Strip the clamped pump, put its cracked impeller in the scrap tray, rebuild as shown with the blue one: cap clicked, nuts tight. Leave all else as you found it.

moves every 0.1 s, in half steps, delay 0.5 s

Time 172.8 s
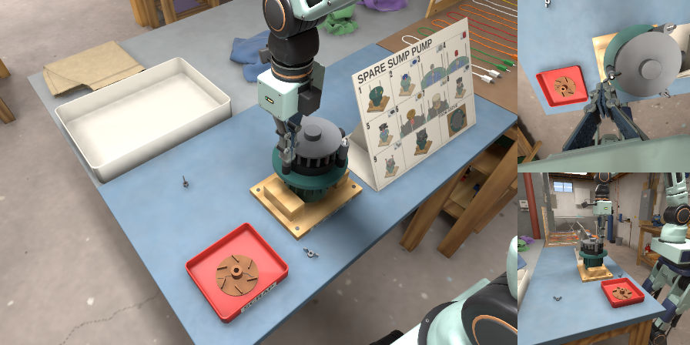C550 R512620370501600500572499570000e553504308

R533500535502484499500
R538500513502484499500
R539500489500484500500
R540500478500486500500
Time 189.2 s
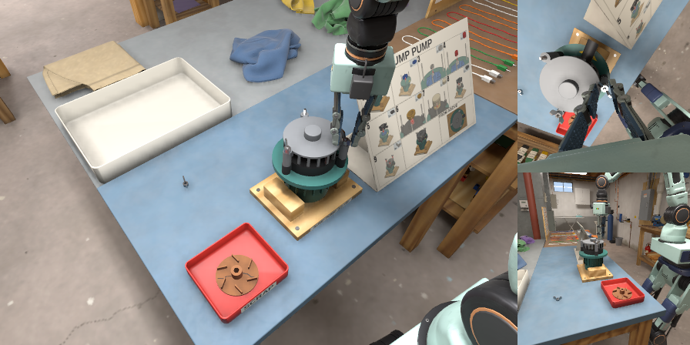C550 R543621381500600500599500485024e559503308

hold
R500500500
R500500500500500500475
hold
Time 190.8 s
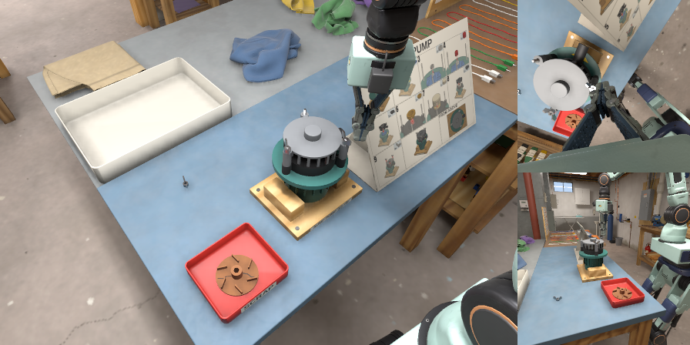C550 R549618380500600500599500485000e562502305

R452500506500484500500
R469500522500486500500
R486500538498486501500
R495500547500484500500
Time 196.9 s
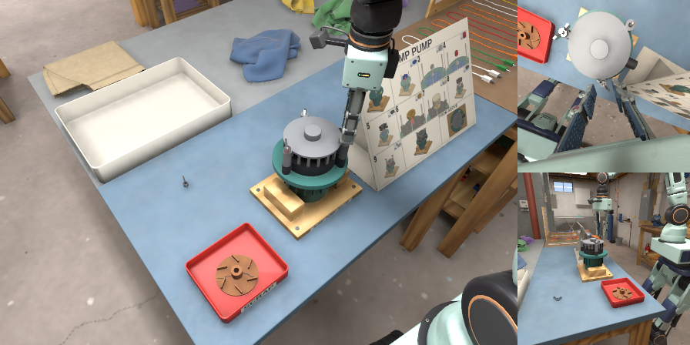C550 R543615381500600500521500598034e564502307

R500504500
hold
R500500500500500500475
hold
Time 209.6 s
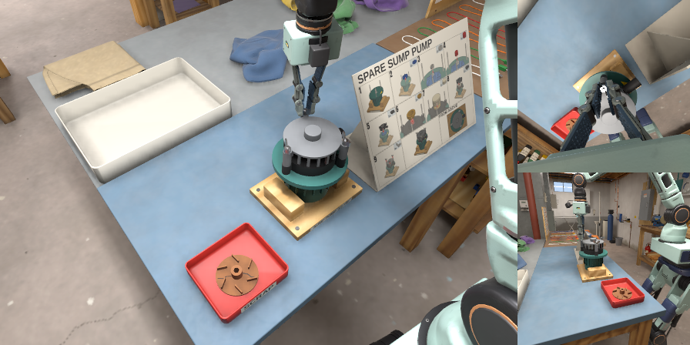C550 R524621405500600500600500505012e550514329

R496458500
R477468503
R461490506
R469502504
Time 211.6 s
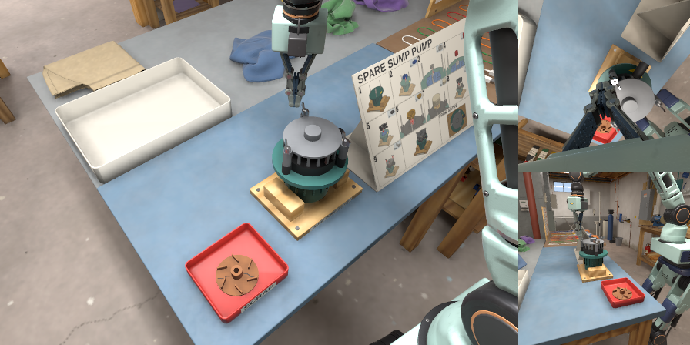C550 R518617405500600500599500486000e548515328

R548500494500484500500
R533500477500484500500
R513500462502486499500
R505500455500486500500
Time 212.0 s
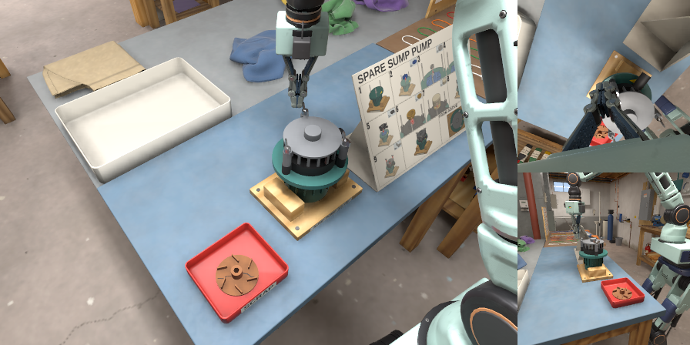C550 R521620410500600500600500495000e549518333

R498500456500484500500
R481500467499484498500
R462500478497484499500
R454500487497484499500
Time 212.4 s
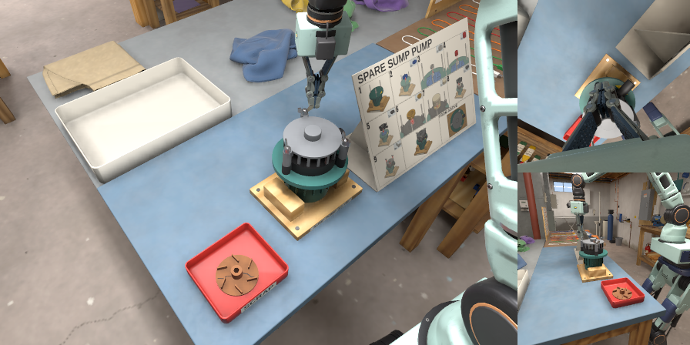C550 R530620407500600500600500507000e553514329

R451500495500484500500
R461500515500484500500
R477500534500484500500
R486500543501484502500
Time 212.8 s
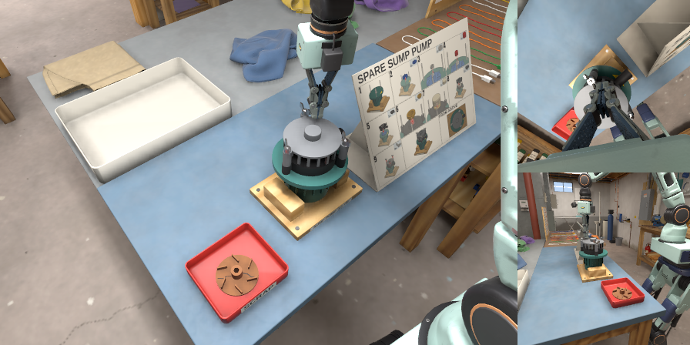C550 R529620400500600501599500517000e554511324

R491500545501484502500
R512502537500486500500
R530500530500486500500
R542500522500484500500
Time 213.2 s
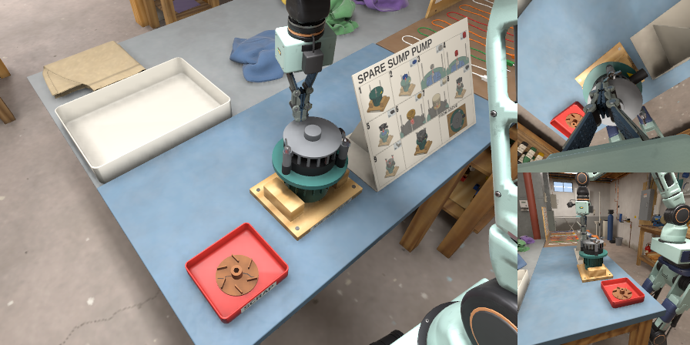C550 R519620400501600500595499531000e550514328

R546500515502484499500
R539500494500484500500
R531498473500484500500
R526498463502484499500
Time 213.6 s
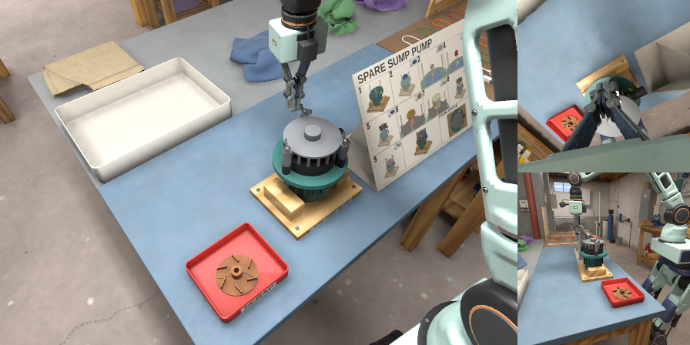C550 R519620408501600500591500542000e551518333

R520500459500486500500
R497500462500484500500
R476500465499484498500
R464500469499484498500
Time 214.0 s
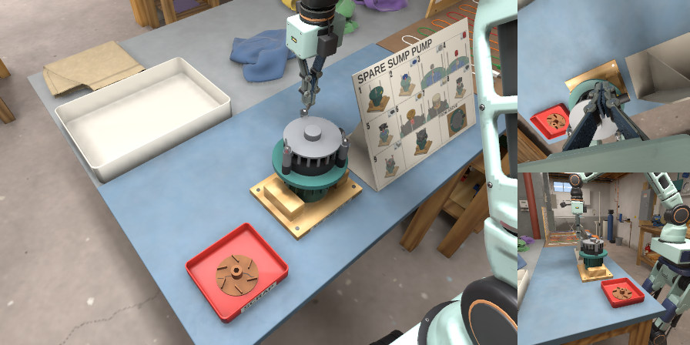C550 R527620410500600500585500553000e555515332

R458500474498484501500
R461500497500484500500
R462500519500484500500
R466500530500484500500
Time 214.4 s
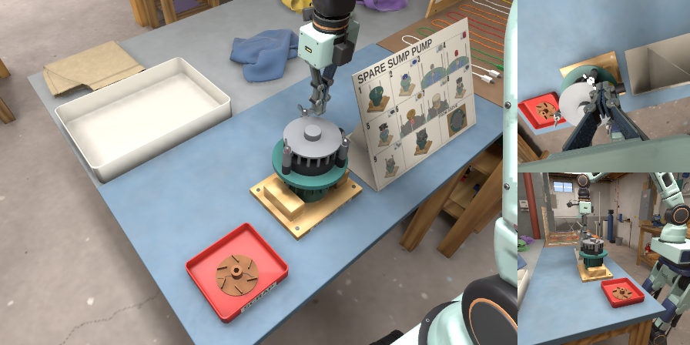C550 R530620402500600501578500562000e557511326

R470500535500484500500
R494502537500486500500
R515500539500486500500
R529500539501484502500
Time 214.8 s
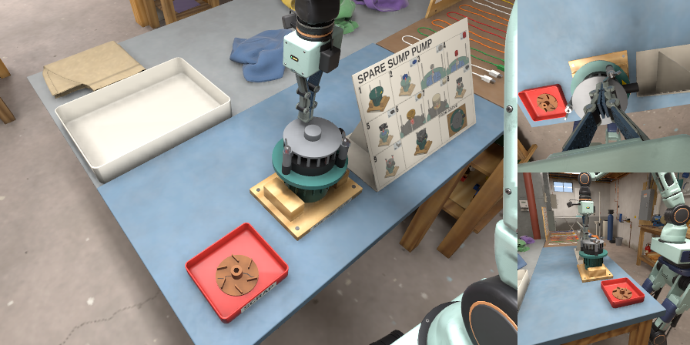C550 R523620398500600501571499570000e555511325

R533500535501484502500
R538500513502486499500
R540500491502486499500
R540498478502484499500
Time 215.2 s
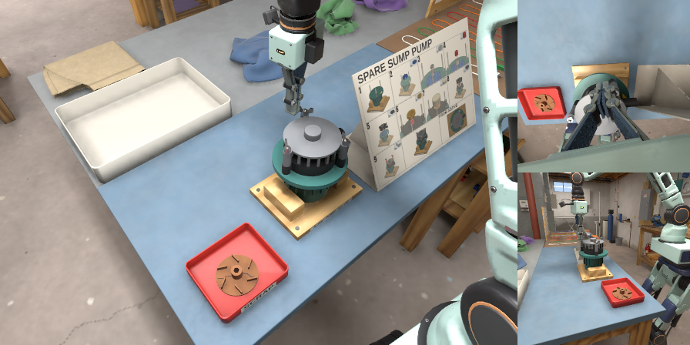C550 R517620405501600500563500578000e553516332

R540500473499484498500
R516500465500484500500
R493500459500484500500
R480500456499484498500
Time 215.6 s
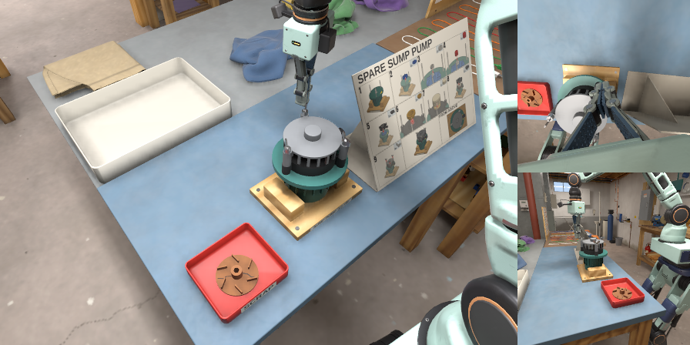C550 R524620411500600500552500586000e557517334

R475500459499484498500
R468498480500484500500
R460500500498484501500
R454500512498486501500
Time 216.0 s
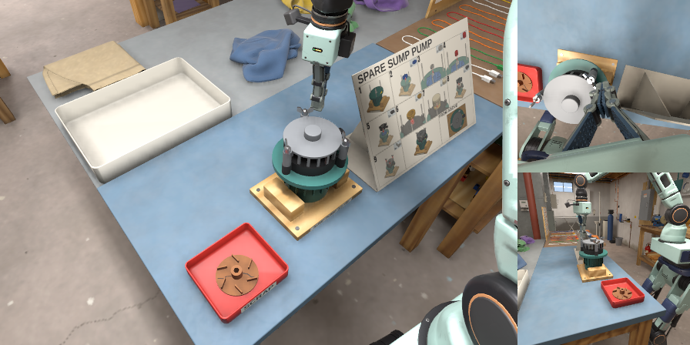C550 R530620405500600501541499591000e560512329

R455498513498486501500
R474480511500490500500
R497466508
R526470516
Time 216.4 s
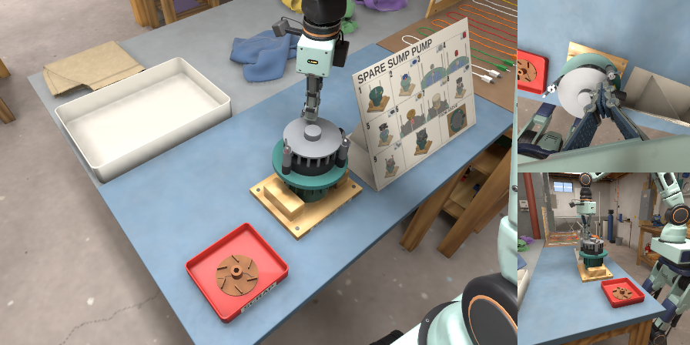C550 R525620398501600501529499596000e558512327

R542490526500500500534
R533502522
hold
hold
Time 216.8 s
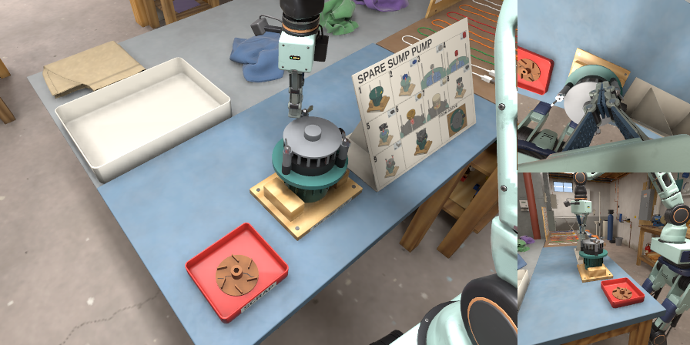C550 R518617401501600500521500598000e556513328

hold
hold
hold
hold
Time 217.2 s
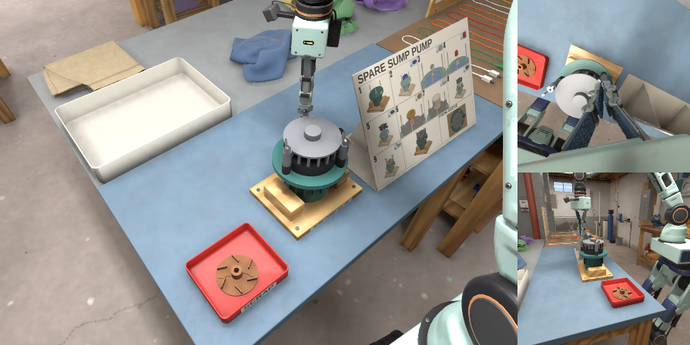C550 R524615404500600500521500598015e559513330

R500514500500492500500
R501526502500486500500
R501528502500482500500e509508513
R500522500500484500500
R500512500500490500500
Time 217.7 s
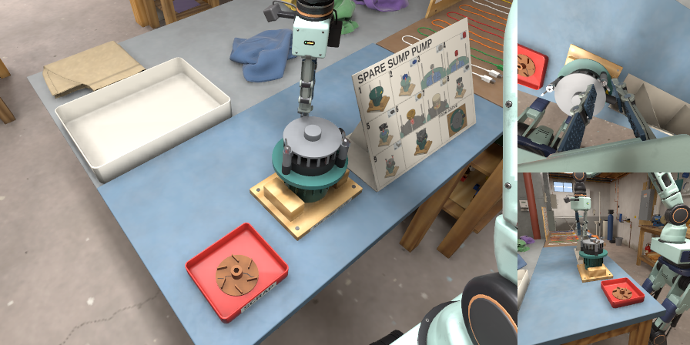C550 R524615404501600500521500598034e559513330

R498504501
hold
R500500500501500502475
hold
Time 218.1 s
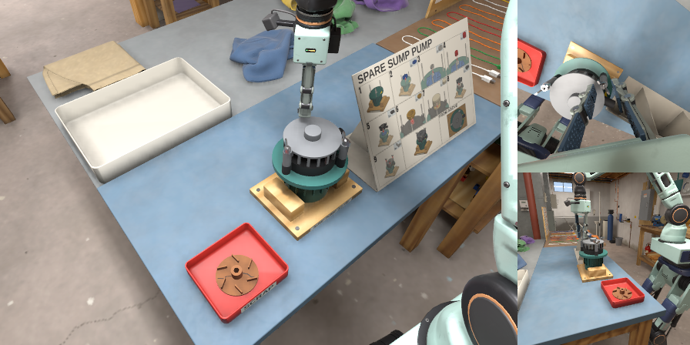C550 R524619405501600500512500599034e559515331

hold
hold
hold
hold
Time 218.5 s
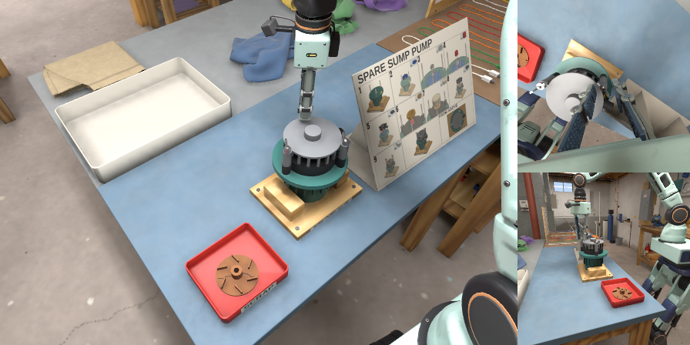C550 R524621405501600500508500600034e560515332

R498500501500500500496
hold
hold
hold
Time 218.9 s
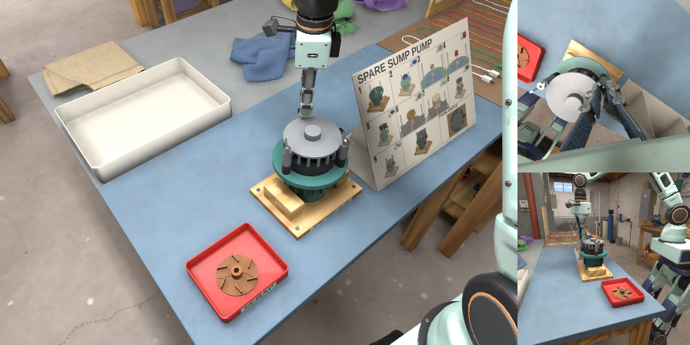C550 R524621404500600500507500600012e560515332

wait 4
R498500501500546500500
R498500501500594500500
R498500501500608500500
R498500501500608500500
R498500501501610502500
R500500500501608502500
R500500500499608503500
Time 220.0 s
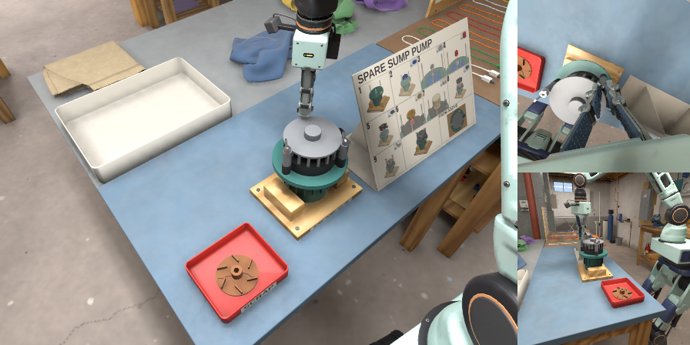C550 R524621404500600500541500591012e558515331

R500500500499606503500
R498500501500580500500
R500500500500484500500
hold
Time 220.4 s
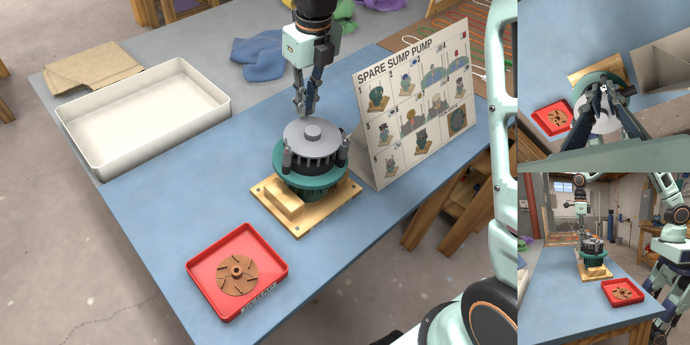C550 R524621404501600500595499532012e553514329

hold
hold
hold
R500500500500498500515
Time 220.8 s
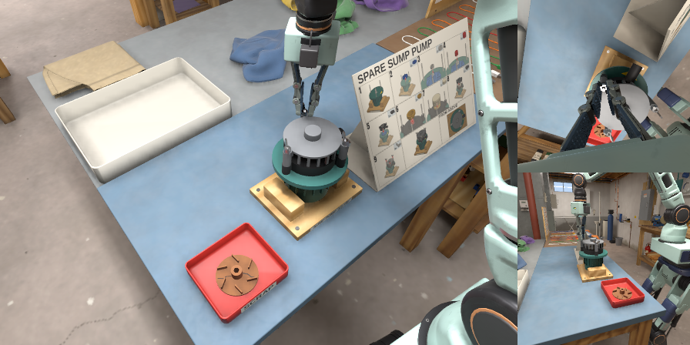C550 R524621404500600500600500492013e551514328

hold
hold
hold
R500498500
R500482500
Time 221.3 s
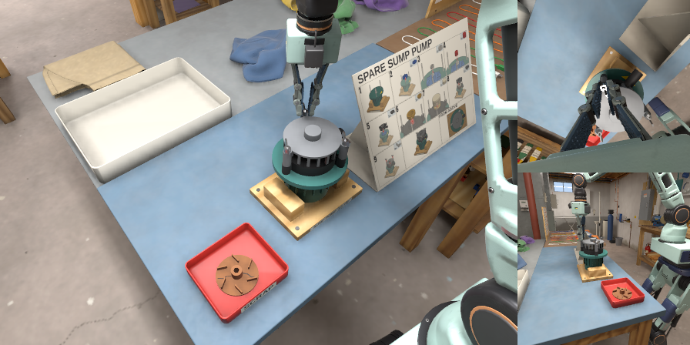C550 R524621404500600500600500499012e551514329

R502462499500498500500
R504440494500492500500
R505426487500486500540
R511424472499480498540
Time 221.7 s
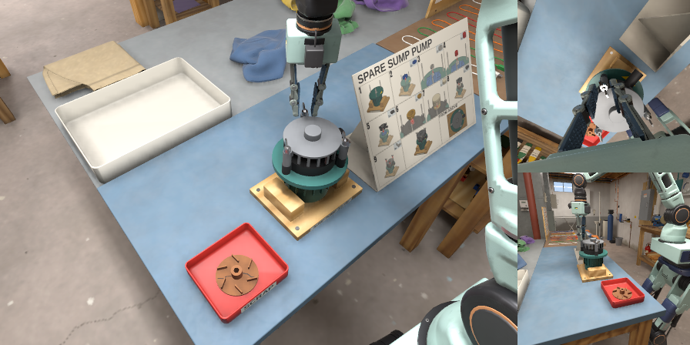C550 R524621404500600500600500500027e551514329

R515428463499476498540
R515442463500476500535
R513458467500476500500
R512476474499476498500
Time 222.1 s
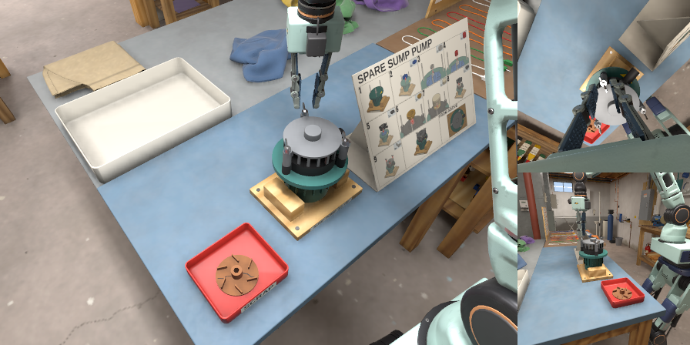C550 R524613404500600500600500502027e552512326

R508490480499478498500
hold
R501500497498496501500
hold
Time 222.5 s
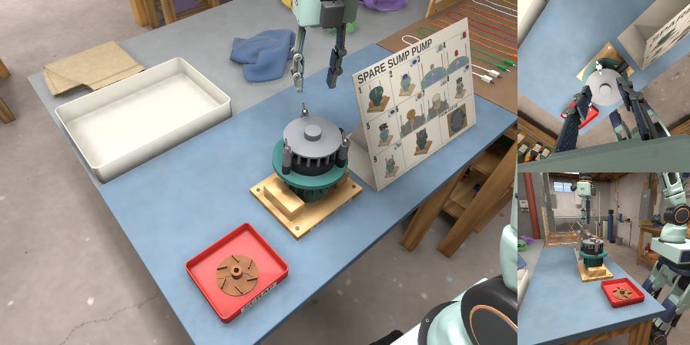C550 R527598397500600501598500519060e557506316

hold
hold
hold
hold
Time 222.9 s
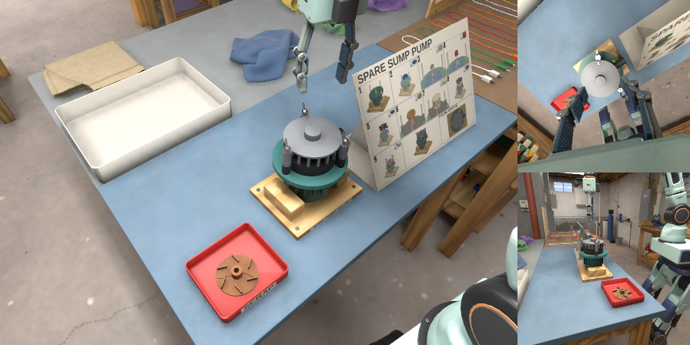C550 R529594393500600500594500533069e559504312

hold
hold
hold
hold
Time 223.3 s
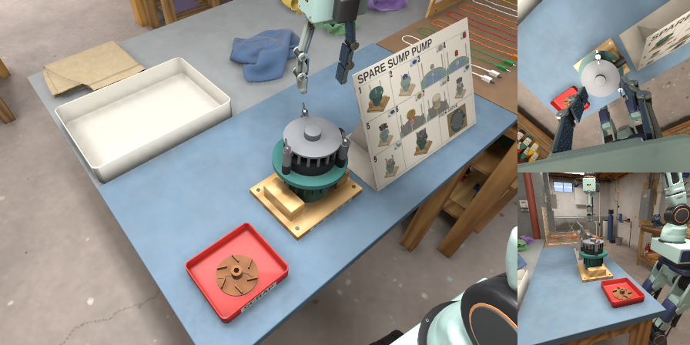C550 R529594393500600500594500533069e559504312

hold
hold
hold
hold
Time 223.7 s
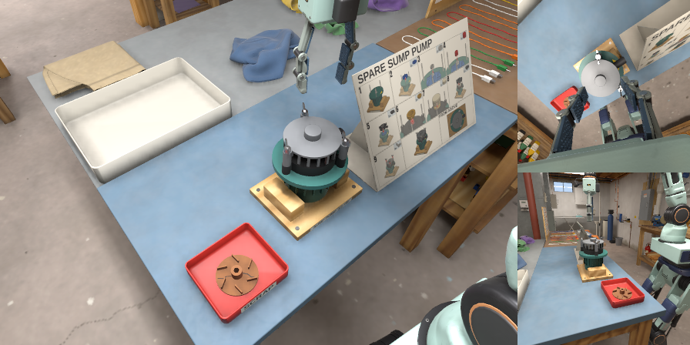C550 R529594393500600500594500533069e559504312

hold
hold
hold
hold
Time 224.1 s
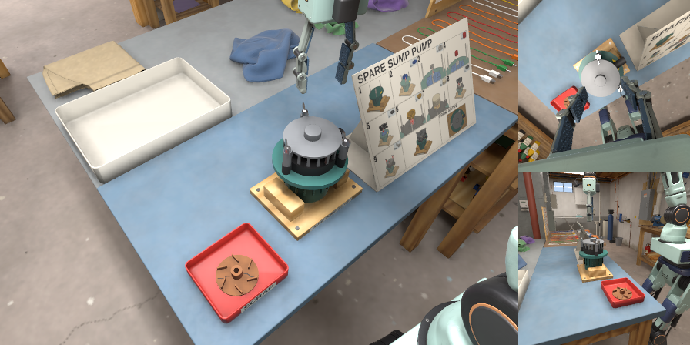C550 R529594393500600500594500533069e559504312

done
